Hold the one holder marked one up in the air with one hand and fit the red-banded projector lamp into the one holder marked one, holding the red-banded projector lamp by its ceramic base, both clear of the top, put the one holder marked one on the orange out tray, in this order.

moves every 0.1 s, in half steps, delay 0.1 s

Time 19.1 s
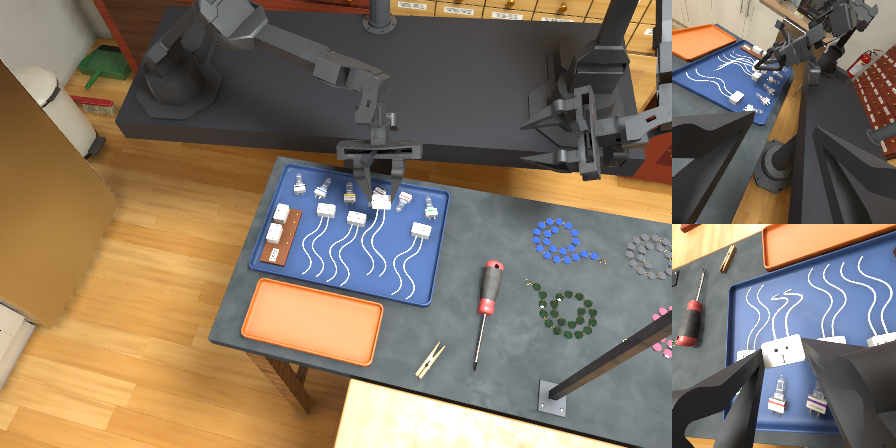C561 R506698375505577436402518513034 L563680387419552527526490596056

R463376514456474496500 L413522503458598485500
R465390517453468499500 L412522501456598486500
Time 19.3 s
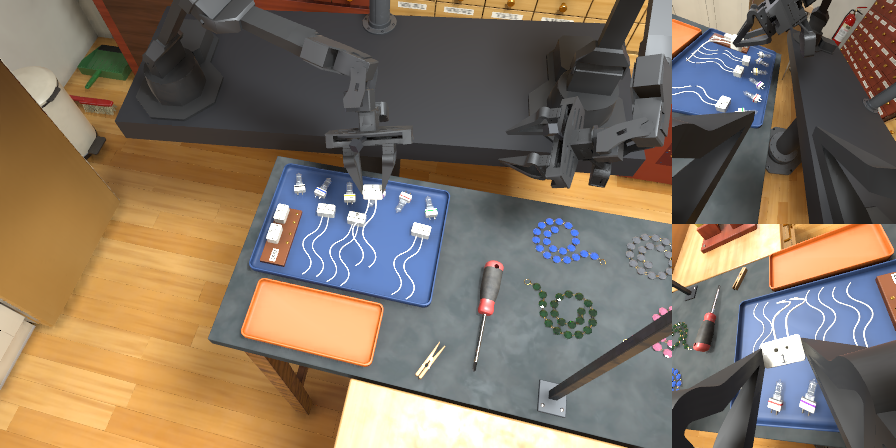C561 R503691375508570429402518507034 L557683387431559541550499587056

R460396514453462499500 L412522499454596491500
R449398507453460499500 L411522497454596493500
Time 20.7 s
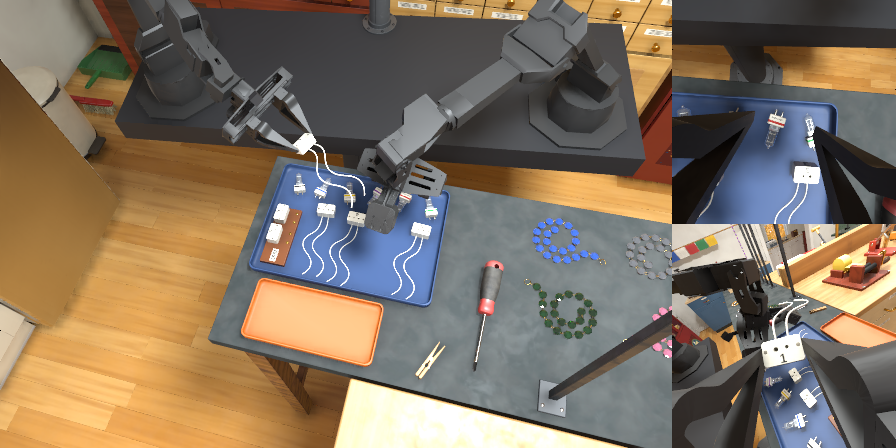C561 R476668384577541451443508418034 L520707386520592533586500450056

R496494501492450542500 L492488496497502502500
R496492498494466531500
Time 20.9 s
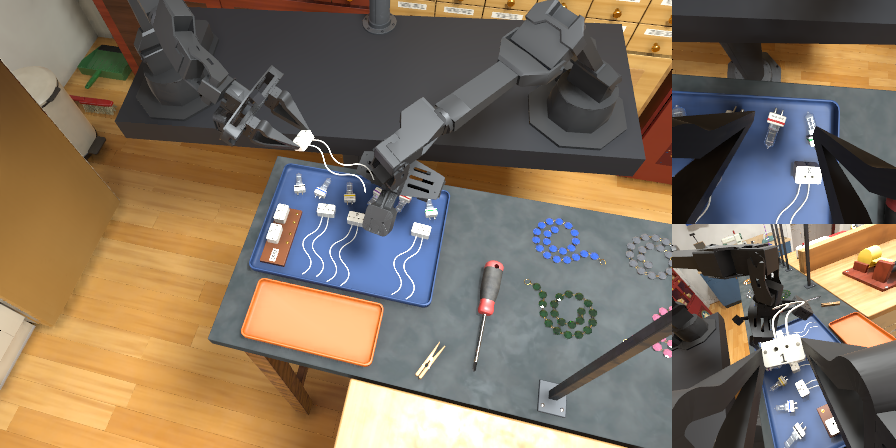C561 R475668385578553467462499408034 L520709386521592533586499449056

R498486494
R499480493495492507500
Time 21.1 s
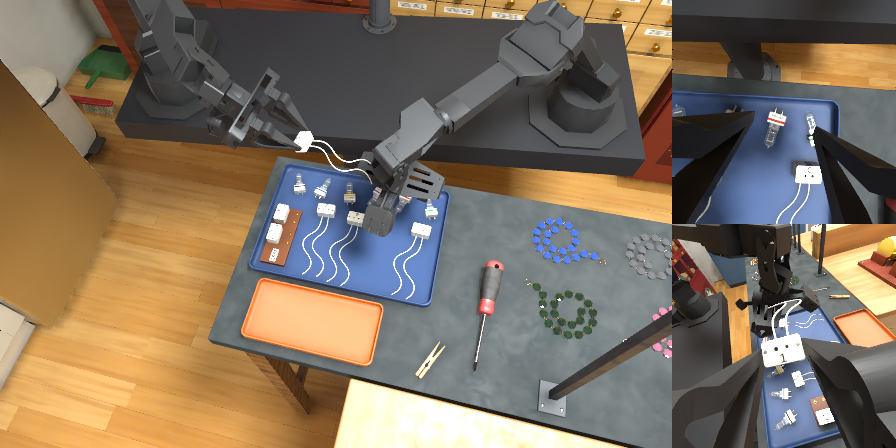C561 R475669386577557471468496405034 L520708386521592533586499449056

R498478491
hold
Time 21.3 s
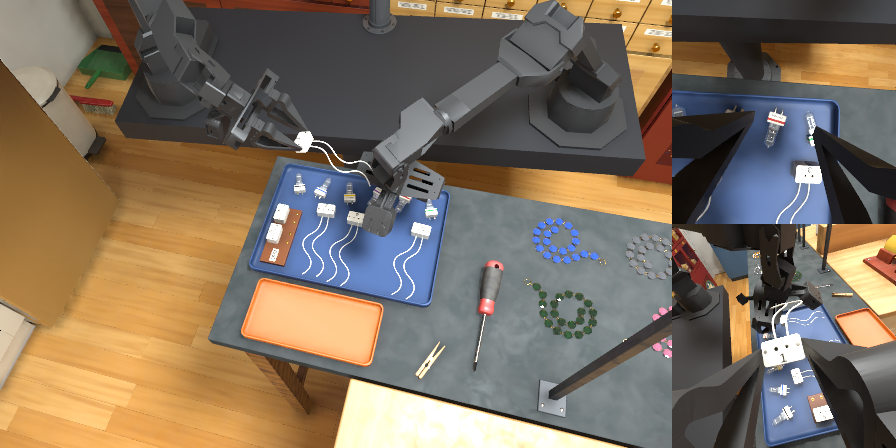C561 R475670386576559473470495405034 L520708386521592533586499449056

hold
hold
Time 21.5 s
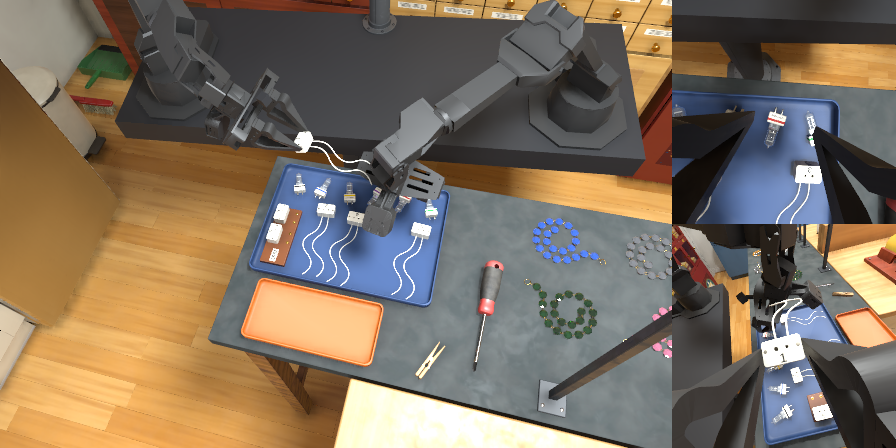C561 R475670386576560473470495405034 L520708386521592533586499449056

hold
L493482501495502507484
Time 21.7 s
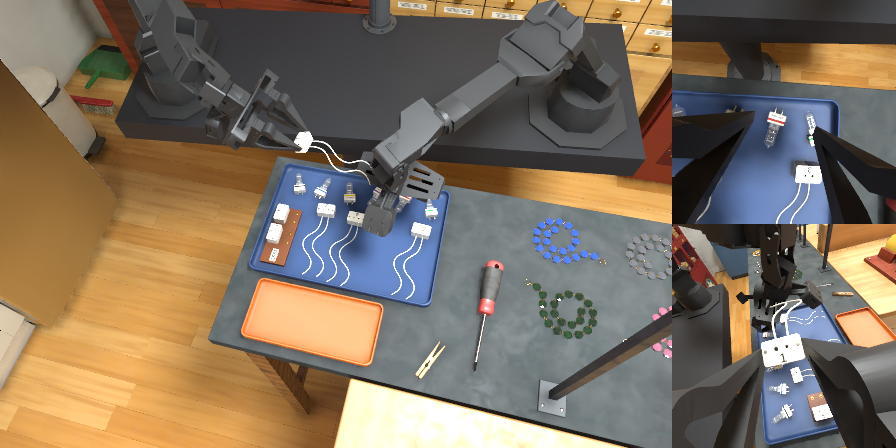C561 R475670386576560473470495405034 L520708386521592533586499449056

L492484503495504509500
L491512505496506511500
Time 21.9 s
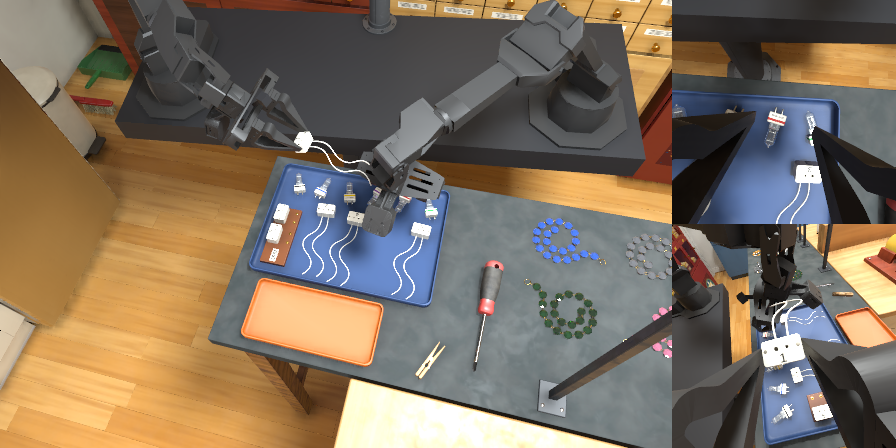C561 R475670386576560473470495405034 L520709386520592533586499449040

L491540507497510510500
L489548509497510510500
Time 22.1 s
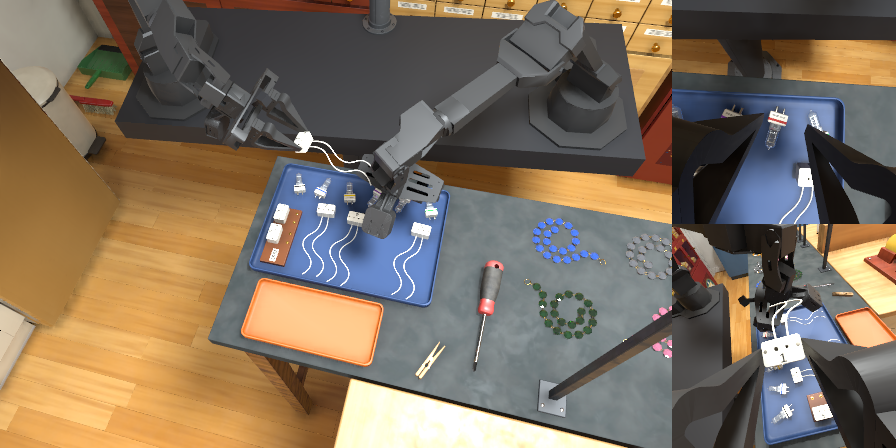C561 R475670386576560473470495405034 L520712386520593532585500448040

L490544510
L493534511498506504500
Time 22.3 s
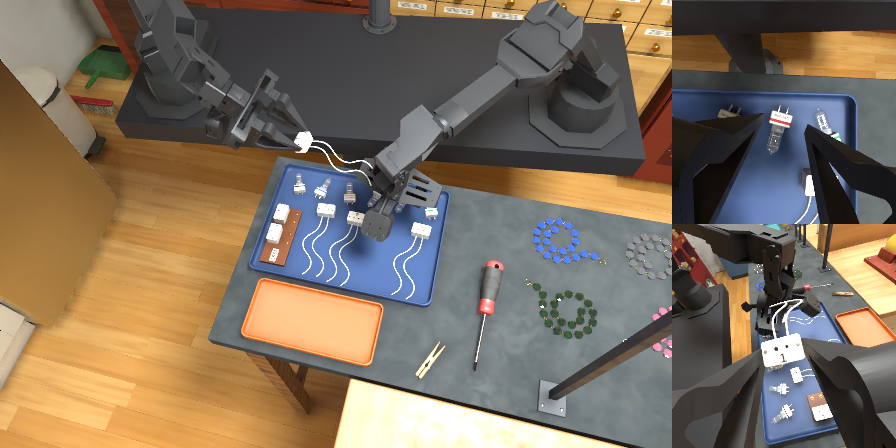C561 R475670386576560473470495405034 L520717386518593531584502446040

L495520509500504503500
L495508507
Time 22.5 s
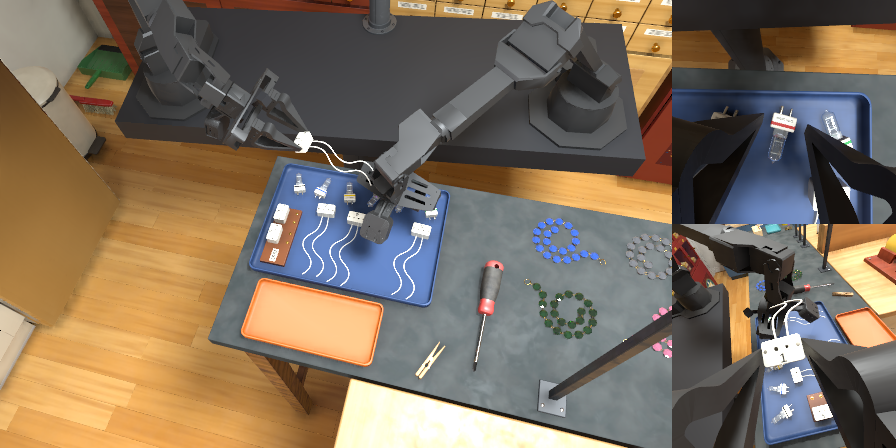C561 R475670386576560473470495405034 L520719387518593531584502445040

hold
L495494504
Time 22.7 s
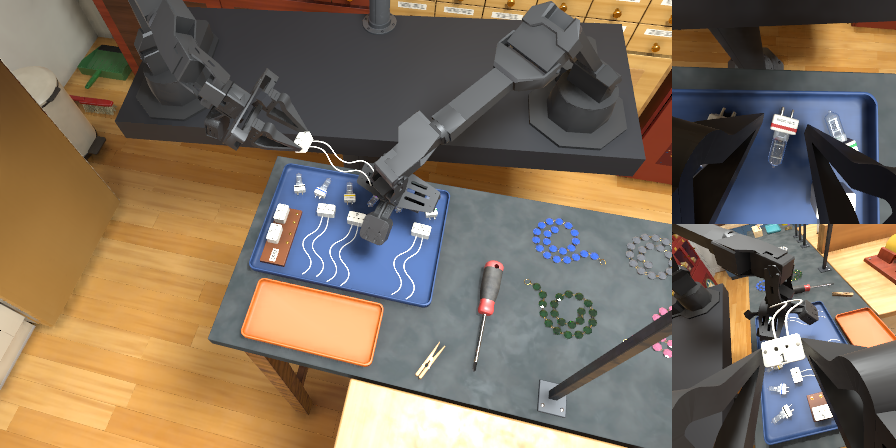C561 R475670386576560473470495405034 L520721387519593531584502445040

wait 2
L495490497
L494488489498500504500
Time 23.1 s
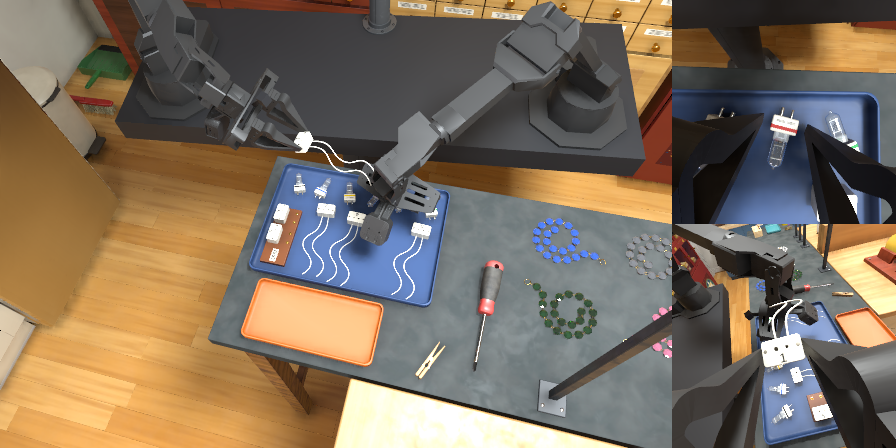C561 R475670386576560473470495405034 L520721387519593531583502445040

L493488488
hold
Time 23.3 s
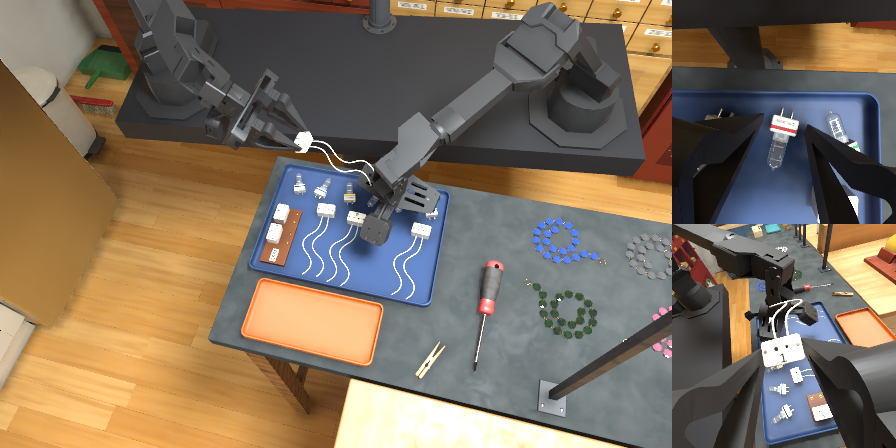C561 R475670386576560473470495405034 L520721387519593532583502445040

hold
hold
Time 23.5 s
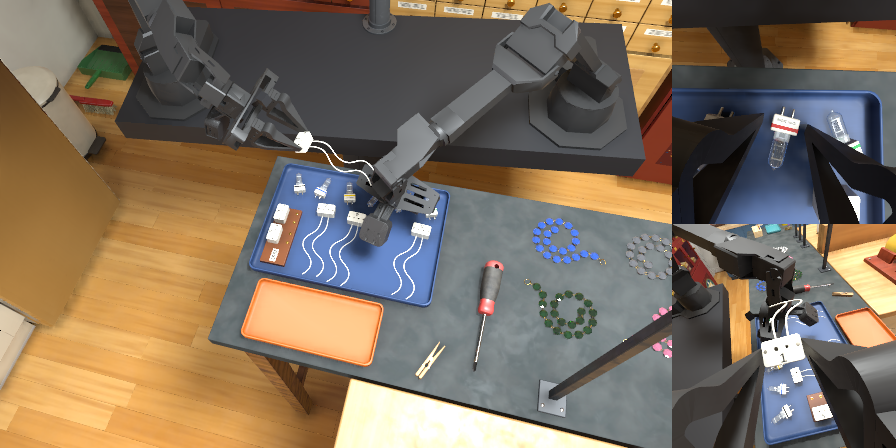C561 R475670386576560473470495405034 L519722387519593532583502445040

hold
L493468488495500509500
L492454486493500511500
L492452486492500512500
L492450486
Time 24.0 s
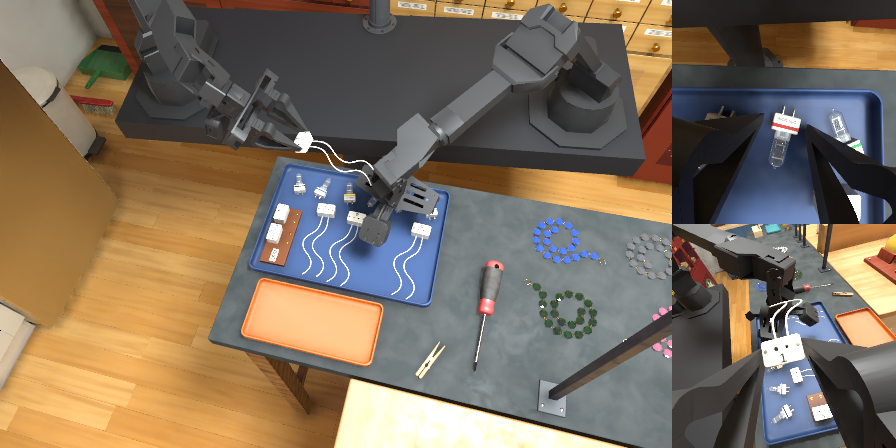C561 R475670386576560473470495405034 L519722387519593532583502445040

L492454486
hold
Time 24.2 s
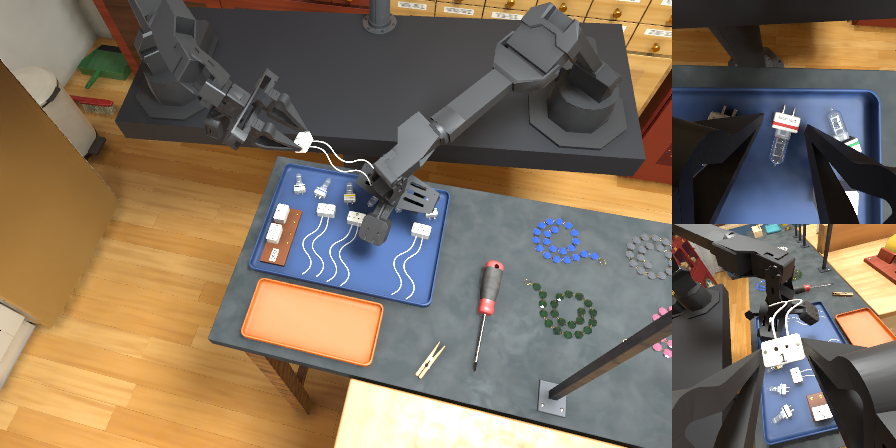C561 R475670386576560473470495405034 L519720386518593531583502445040

hold
hold
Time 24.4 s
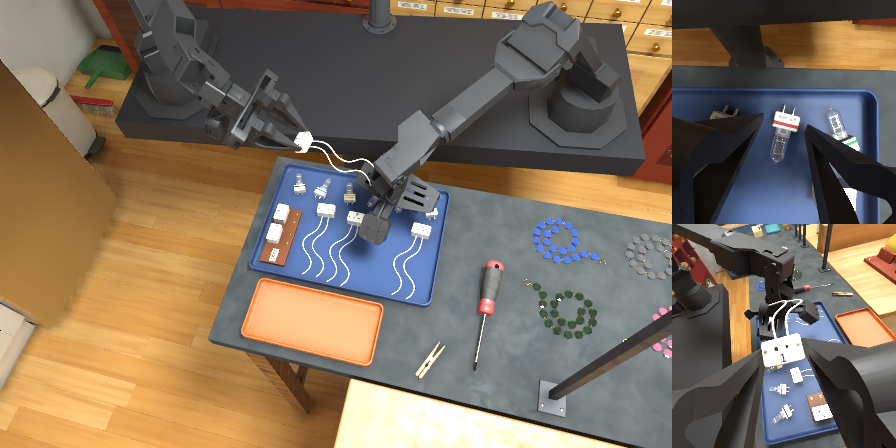C561 R475670386576560473470495405034 L519720386518594531583502445040

hold
L494476489495498507500
L497486490498498504460
L497488490
hold
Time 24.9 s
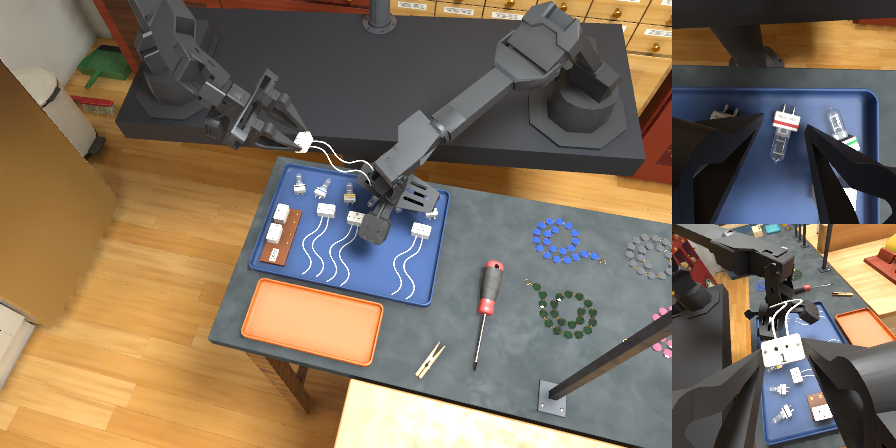C561 R475670385576560473470495405034 L519720386518594531583502445040

hold
L497486492
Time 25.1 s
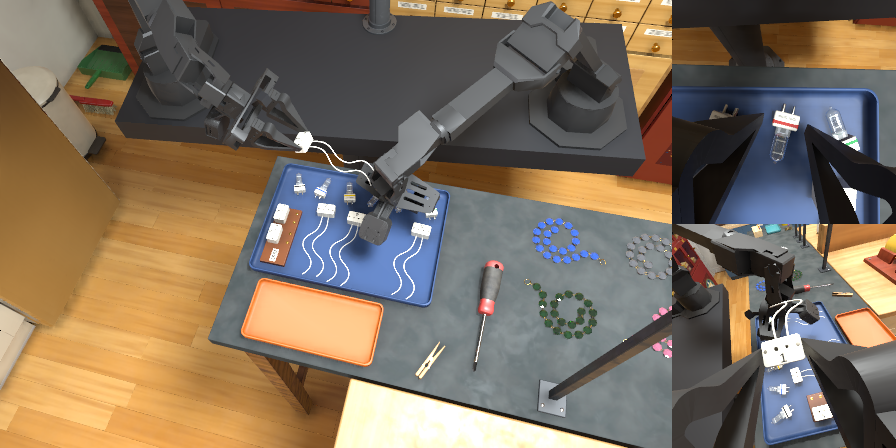C561 R475670385576560473470495405034 L519720386518594531583502445040

hold
hold
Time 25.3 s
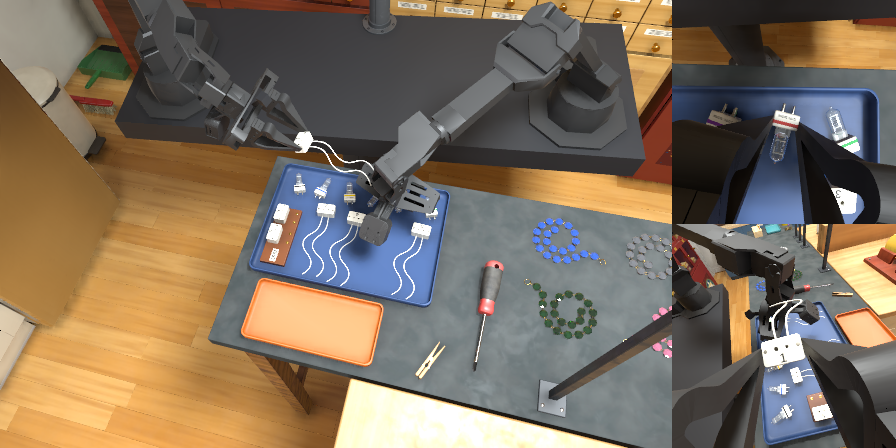C561 R475670385576560473470495405034 L519720386518594531583502445022

hold
L498468494495500507500
L499448493493498511500
L500410490489498519500
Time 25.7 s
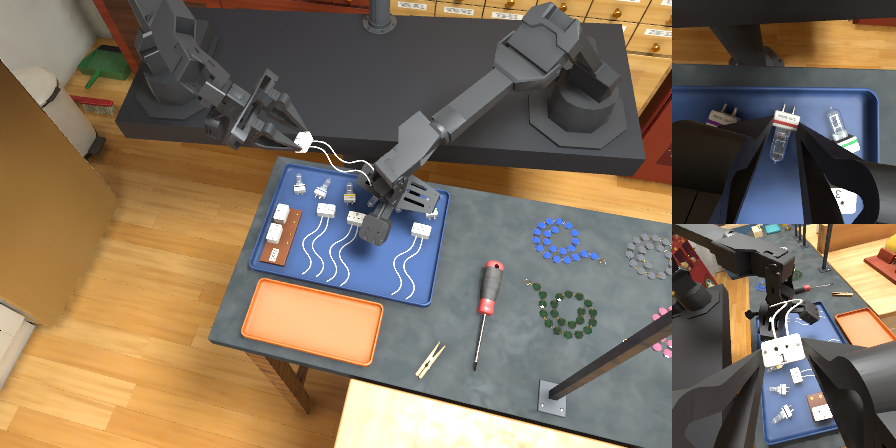C561 R475670385576560473470495405034 L519720386518594531583502445022

L500368484484498528500
L502336473480506539500
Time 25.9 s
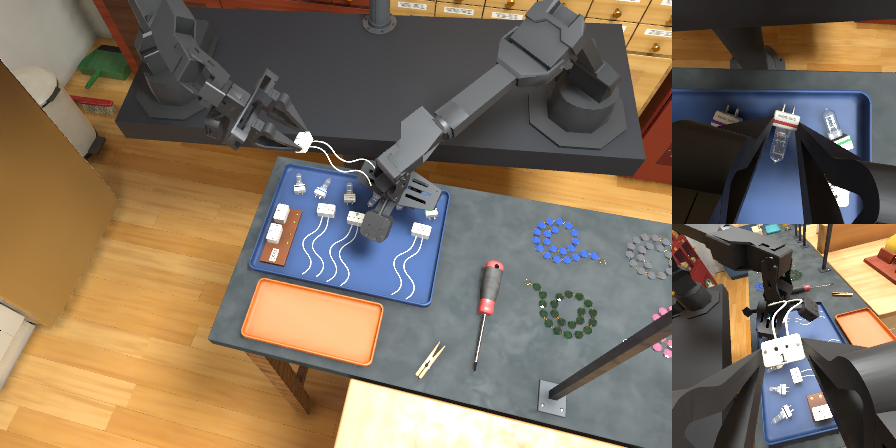C561 R475670385576560473470495405034 L519716386515594529583504445022

L505322465479516550500
L508320458476532560500
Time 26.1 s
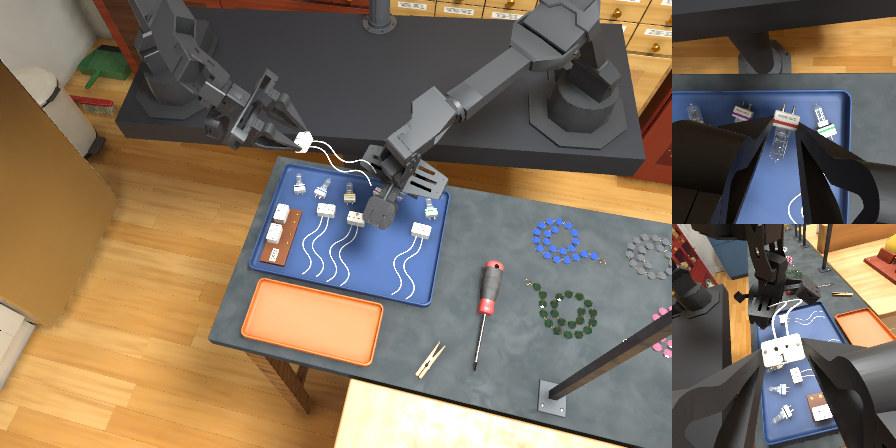C561 R475670385576560473470495405034 L519706385507597525582509443022

R502476493 L509318454472546568500
R512476493495500497500 L509318447463556573500
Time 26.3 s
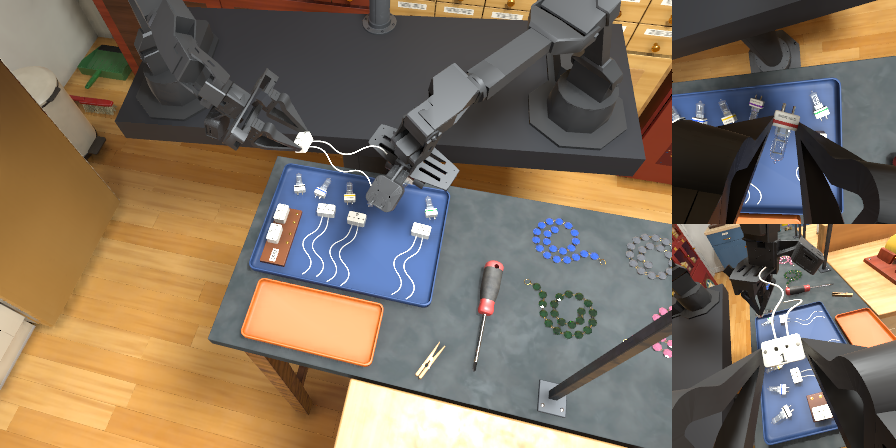C561 R475670385576560473470495405034 L519694382495598520573518434022

R527474492493496495500 L506316444456562573500
R554470478491494492500 L505324442448566570500
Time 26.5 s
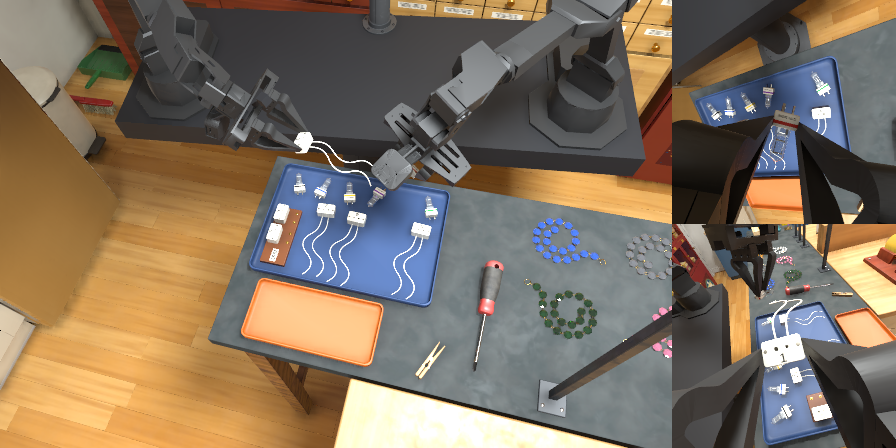C561 R475670385576560473470495405034 L520682378479597515557524421022

R579464465488490492500 L504332443443566566500
R598458450484488490500 L498344446436568561500
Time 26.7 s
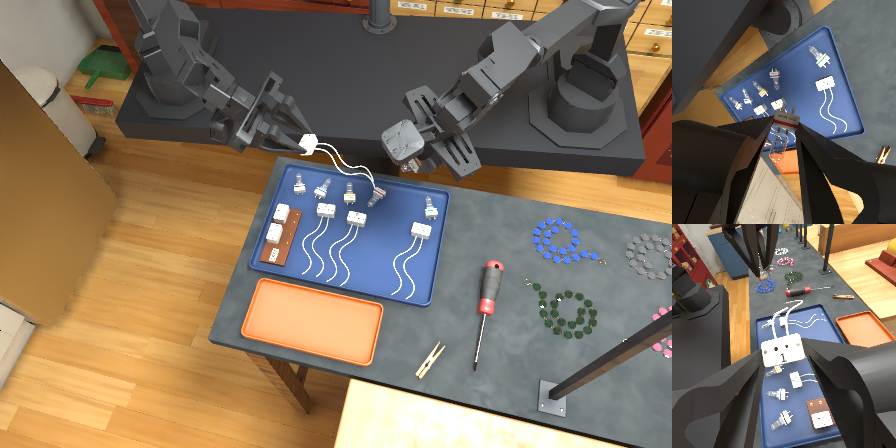C561 R480669383577558474472494404034 L520670372462592507531520407022

R608454440482488487500 L491362451434568555500
R611456437482488487500 L485400458438568547500
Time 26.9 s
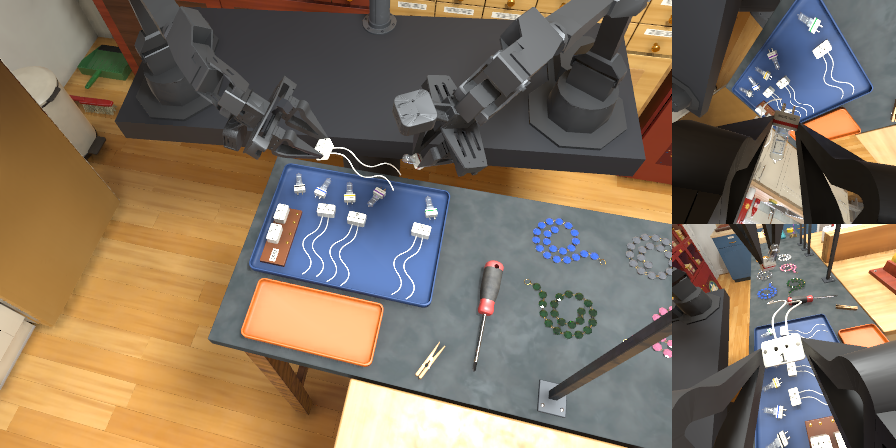C561 R486668379578557475474492404034 L520663369452588503515512402022

R612458439480488485500 L479436468445564536500
R612466444480488485500 L483458478456550528500
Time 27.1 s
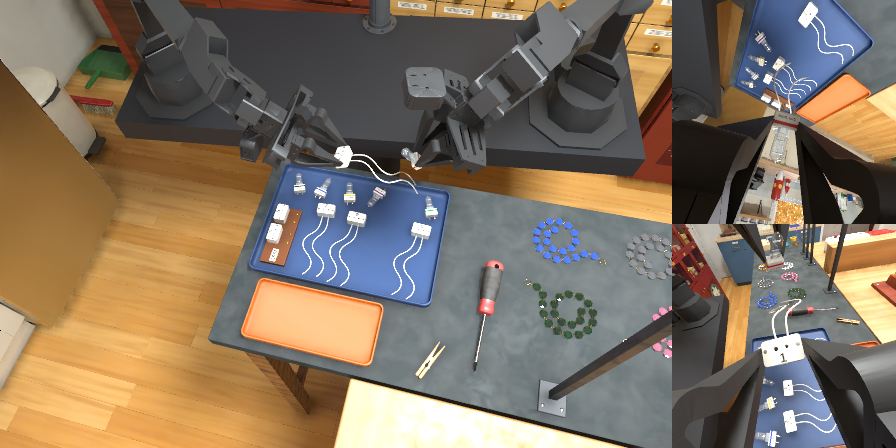C561 R496667373581553475477489403034 L518657365442581500490493401022

R603474453482490487500 L487470487469534519500
R582478468486492488500 L492480493483518514500
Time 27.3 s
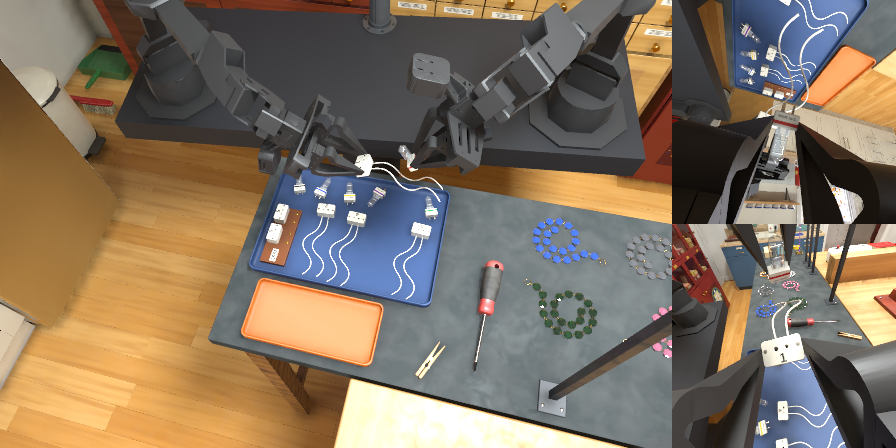C561 R504667368583550475480486403034 L516656364437578499479482404022

R559476481
R534472491
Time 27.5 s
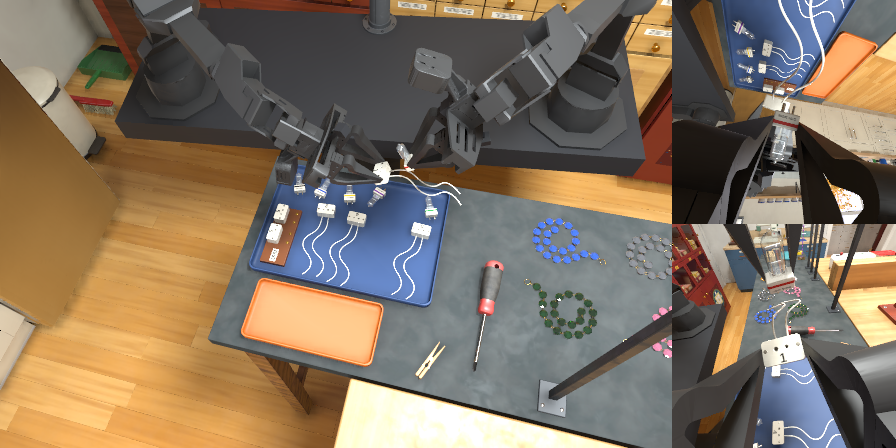C561 R509668366584548476481484403034 L516656364436577500476479405022

hold
hold
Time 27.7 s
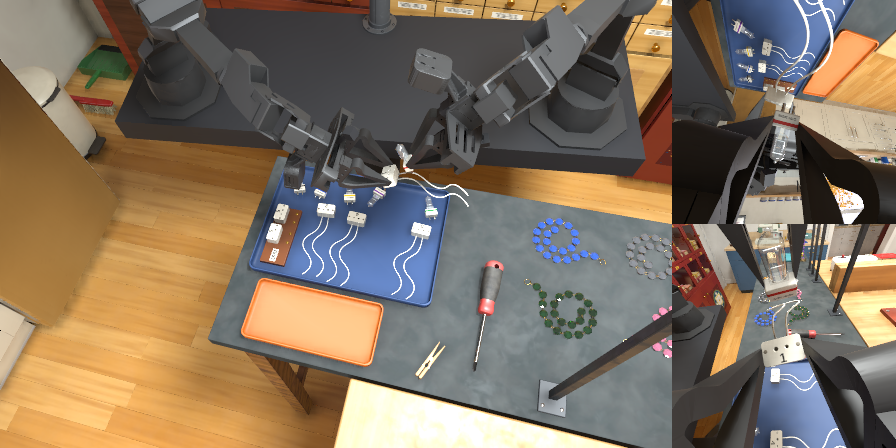C561 R510669366584548476482484403034 L515656364436577500475479405022

hold
hold
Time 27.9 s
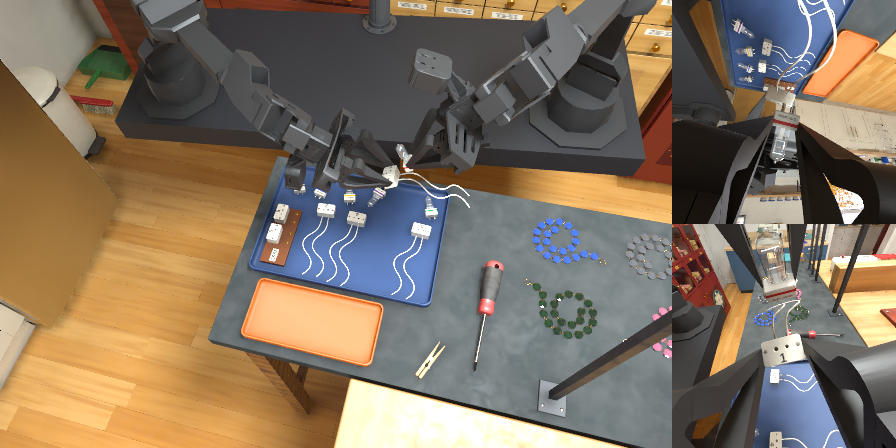C561 R511669366584548476482483403034 L515656364436576500475479405022

hold
L498476507494500505500
L490472516491502507500
L480474523487504510500
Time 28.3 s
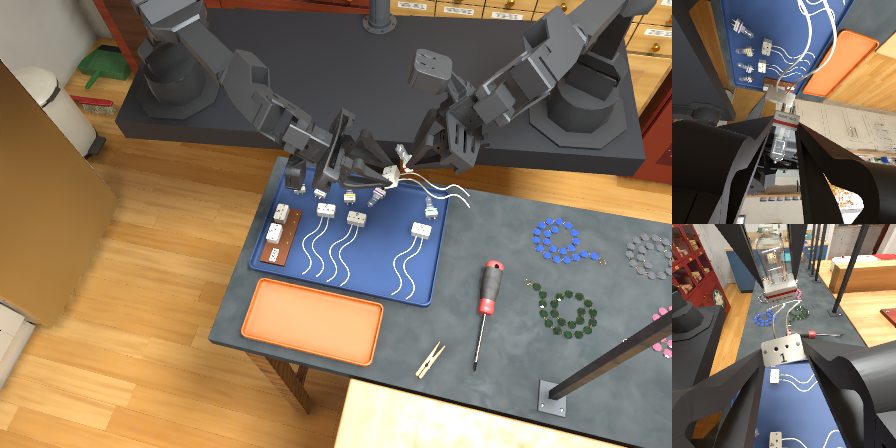C561 R511669366584548476482483403034 L515656363435576499476479405022

L469478532484506512500
L463480537483506514500
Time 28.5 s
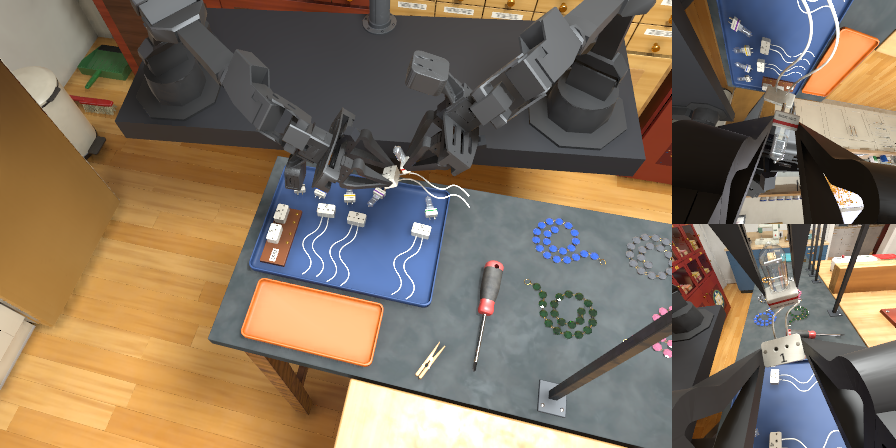C561 R511669366584548476482483403034 L514657364435576499476477406022

L461484534483504514500
L468486528484504512500
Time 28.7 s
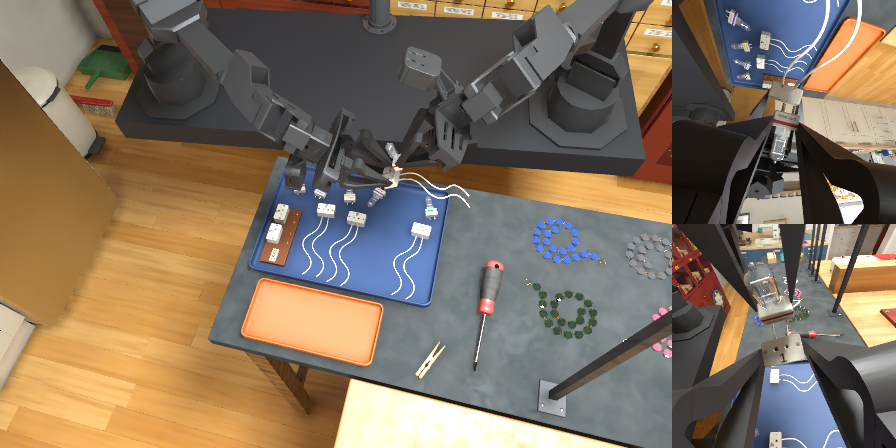C561 R511669366584548476482483403034 L511658366433574497475474407022

L478486520
L491488507491500507500
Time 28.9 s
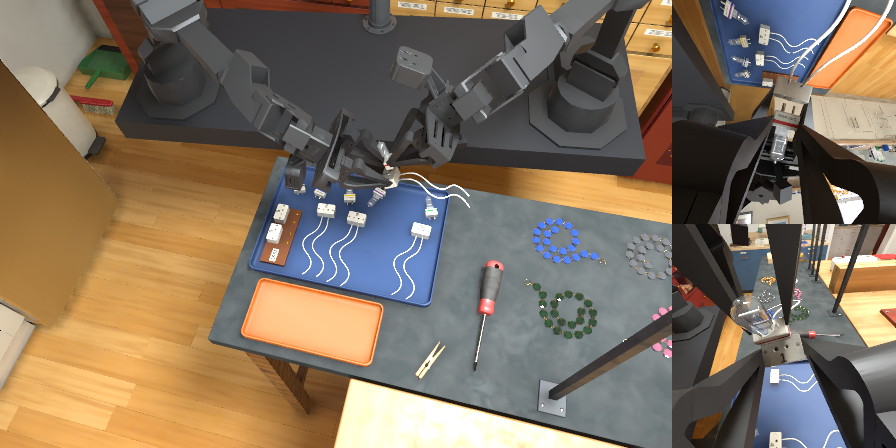C561 R511669366584548476482483403034 L508660368432573496474471408022

L500490497495498507500
L503486495497498505500
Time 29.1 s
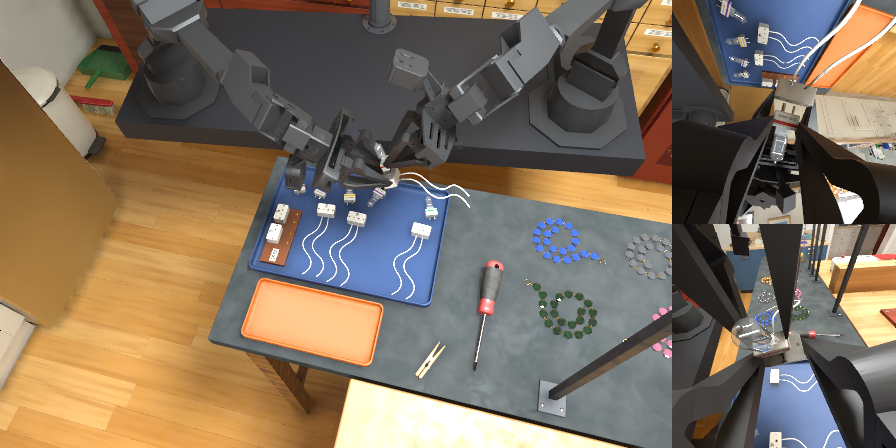C561 R511669366584548476482483403034 L507661368432573495475470408022

L505482496
hold
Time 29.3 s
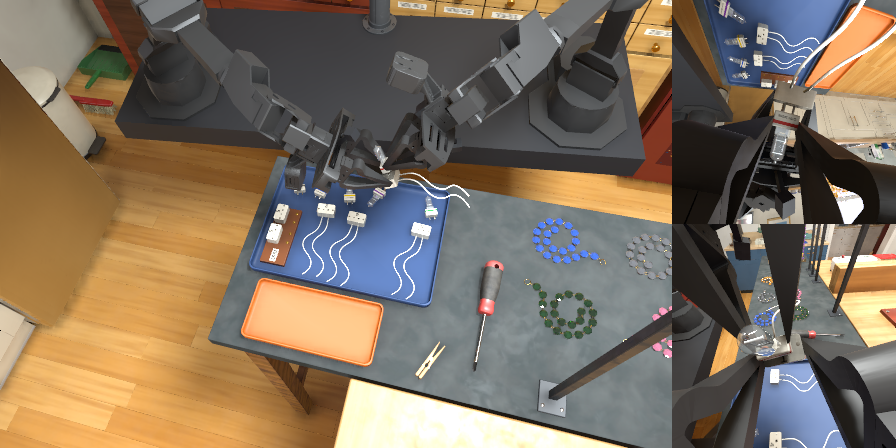C561 R511669366584548476482483403034 L507662368431573495475470408022

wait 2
L506480495
R507468502 L507480492
hold
L508480491
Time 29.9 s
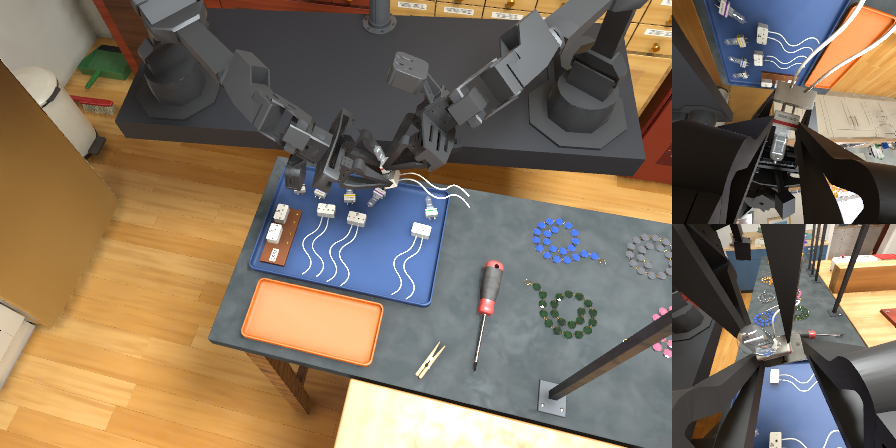C561 R511669366584548476482483403034 L507662368431573495475470408022

L507482492497498502500
hold
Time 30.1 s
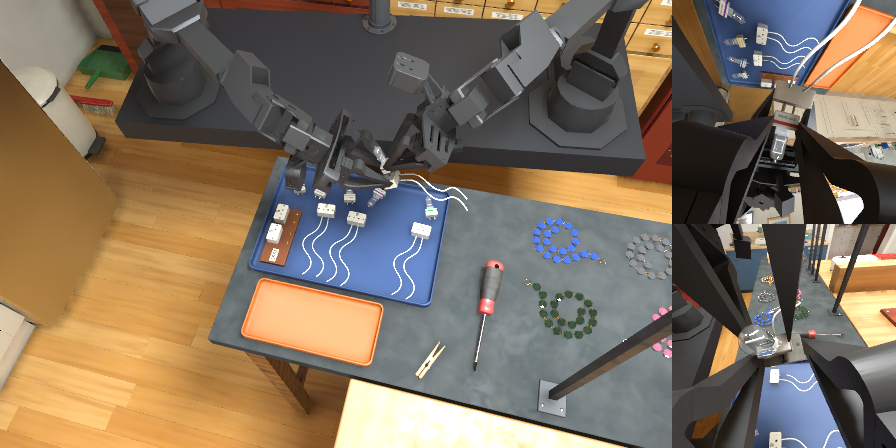C561 R511669365584548476482483403034 L507662368431573495475470408022

hold
L507482492
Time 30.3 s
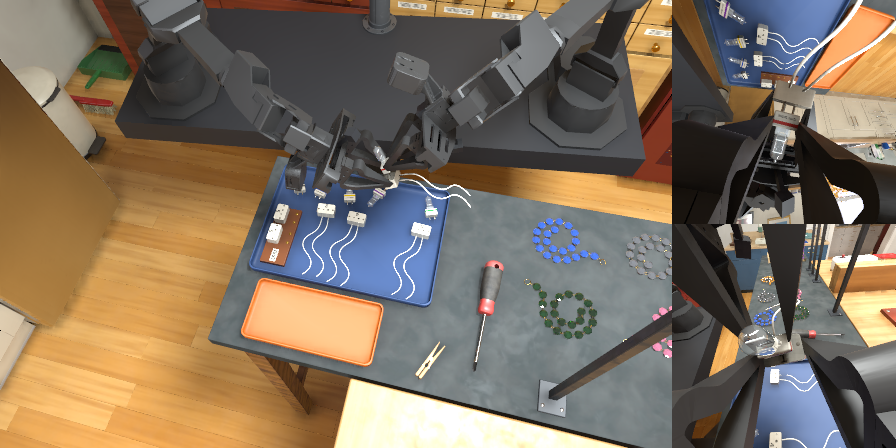C561 R511669366584548476482483403034 L507662368431573495475470408022

hold
hold
